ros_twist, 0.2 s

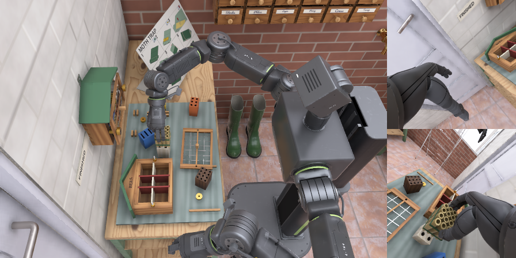R 544 -101 1000, -1 0 -100, 7 100 0, 51, tips 13 6 105, 20 69 105, 5 70 105, -8 35 48, -18 34 44. L 447 352 1139, 0 0 -100, -100 0 0, 81, tips 13 11 103, 20 -89 104, 6 -90 105, -8 -34 56, -18 -33 50. Base. Camera 457 539 1953, -3 -56 -83, -100 4 1

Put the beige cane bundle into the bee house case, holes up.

right_twist: {linear: {x: 0.012, y: 0.227, z: -0.005}, angular: {x: 0.01, y: -0.03, z: 0.10}}
right_gripper: {position: 0.036}
right_thumb: {thumb_x: 0.000, thumb_y: 0.000, thumb_z: 0.000}
right_index: {index_x: 0.000, index_y: 0.000, index_z: 0.000}
right_middle: {middle_x: 0.000, middle_y: 0.000, middle_z: 0.000}
right_ring: {ring_x: -0.005, ring_y: 0.004, ring_z: -0.004}
right_little: {little_x: -0.001, little_y: 0.005, little_z: -0.005}
left_twist: {linear: {x: 0.000, y: 0.002, z: -0.001}, angular: {x: 0.00, y: 0.00, z: 0.00}}
left_gripper: {position: 0.081}
left_thumb: {thumb_x: 0.000, thumb_y: 0.000, thumb_z: 0.000}
left_index: {index_x: 0.000, index_y: 0.000, index_z: 0.000}
left_middle: {middle_x: 0.000, middle_y: 0.000, middle_z: 0.000}
left_ring: {ring_x: 0.000, ring_y: 0.000, ring_z: 0.000}
left_little: {little_x: 0.000, little_y: 0.000, little_z: 0.000}
cmd_vel: {linear: {x: 0.000, y: 0.000}, angular: {z: 0.00}}
